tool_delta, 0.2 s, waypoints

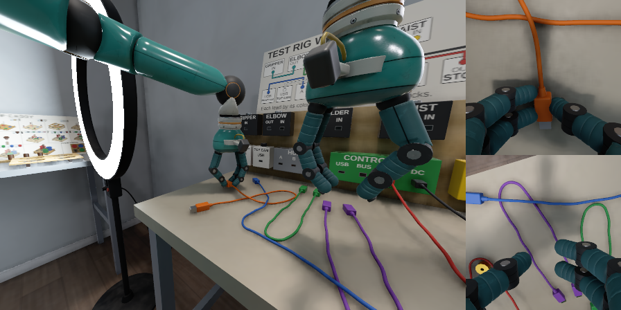R 133 60 175, 9 99 7, -65 1 76, 21, tips 0 -20 145, 12 19 147, -12 18 147. L -12 143 420, -3 99 10, -91 2 -42, 9, tips 0 14 144, 12 -14 146, -12 -12 146. Base. Head 23 9. Camera 171, 0 16 99, 100 0 0

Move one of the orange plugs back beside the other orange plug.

R500500500500500500501t500500500i500500500m500500500 L506511489497499485491t500482492i500515494m500514494 B500500500 E500500
